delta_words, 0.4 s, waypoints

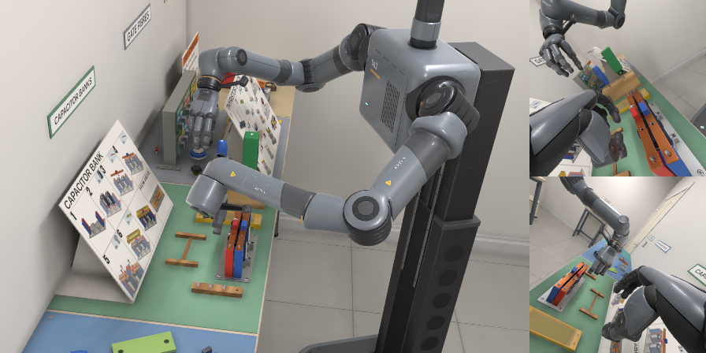R -108 812 1492, -4 98 -21, -18 -21 -96, 59, tips 17 9 124, 27 84 125, 6 84 125, -13 40 66. L -57 935 1284, 5 98 17, 2 17 -99, 6, tips 17 -30 107, 25 -62 109, 6 -43 75, -13 -40 67. Base. Camera 1056, 3 52 85, 100 -6 0

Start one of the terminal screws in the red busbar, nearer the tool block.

R right 0 open 1t500499500i500500500m500500500r500500500 L right 34 down 4 away 53 tipaway 3 cw 26 tipright 1 close 1t500500500i501500500m500500499r500500500 B500500500
